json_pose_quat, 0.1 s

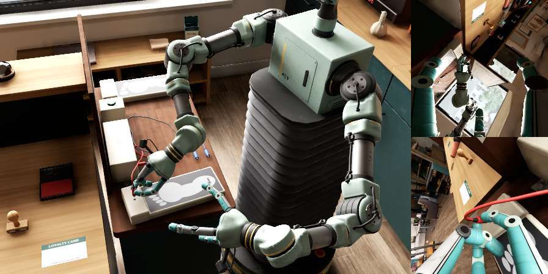R 692 16 89, 83 2 -55, -55 0 -83, 18, tips 0 28 100, 12 4 143, -10 1 141. L 631 285 231, 44 -85 -28, 86 30 42, 142, tips 0 82 147, 71 -41 147, -71 -41 147. Base. Camera 955 855 1122, -38 -62 -68, -87 50 3
{"right": {"position": [0.692, 0.016, 0.089], "rotation": [0.341, -0.628, 0.618, -0.327], "gripper": 0.018, "thumb": [0.000, 0.028, 0.100], "index": [0.012, 0.004, 0.143], "middle": [-0.010, 0.001, 0.141]}, "left": {"position": [0.631, 0.285, 0.231], "rotation": [0.568, 0.561, 0.573, -0.189], "gripper": 0.142, "thumb": [0.000, 0.082, 0.147], "index": [0.071, -0.041, 0.147], "middle": [-0.071, -0.041, 0.147]}, "base": [0.000, 0.000, 0.000]}

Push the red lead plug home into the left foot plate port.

{"right": {"rotation": [0.341, -0.628, 0.618, -0.326], "gripper": 0.003, "index": [-0.001, -0.001, 0.135], "middle": [0.004, 0.001, 0.135]}, "left": {"position": [0.631, 0.285, 0.230], "rotation": [0.568, 0.560, 0.573, -0.189]}}
